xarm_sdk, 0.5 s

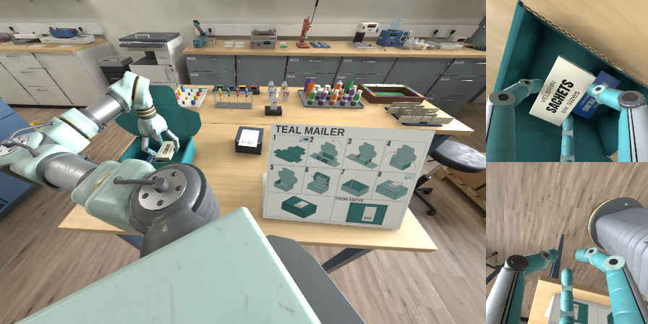R 451 -246 161, 2 -1 -100, -70 71 -1, 30, tips 0 -23 147, 20 12 147, -20 12 147. L 28 660 77, 0 0 -100, -88 -48 0, 65, tips 0 39 146, 40 -23 147, -33 -17 146. Base. Head 60 46. Camera 62 72 509, 34 61 -72, 87 -50 0
right.set_servo_cartesian([451.1, -246.2, 160.5, -179.1, 0.4, -135.2])
right.set_gripper_position(180)
right.move_thumb(0.0, -23.3, 146.6)
right.move_index(19.8, 11.8, 146.5)
right.move_middle(-19.7, 11.6, 146.7)
left.set_servo_cartesian([28.3, 659.8, 77.1, 179.9, -0.2, -61.6])
left.set_gripper_position(391)
left.move_thumb(0.0, 38.7, 146.0)
left.move_index(40.3, -22.6, 146.8)
left.move_middle(-32.8, -17.2, 145.6)
base.move(0.0, 0.0, 0.0)
head.move(60.3, 45.8)

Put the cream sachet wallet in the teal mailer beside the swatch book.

right.set_servo_cartesian([451.4, -246.4, 160.3, -179.2, 0.4, -135.2])
right.move_index(19.7, 11.8, 146.6)
right.move_middle(-19.6, 11.6, 146.8)
left.set_servo_cartesian([27.8, 660.1, 17.9, 179.9, 0.0, -61.6])
left.set_gripper_position(310)
left.move_thumb(0.0, 39.7, 146.0)
left.move_index(40.3, -22.6, 147.8)
left.move_middle(-32.8, -17.2, 146.6)
head.move(60.2, 45.8)
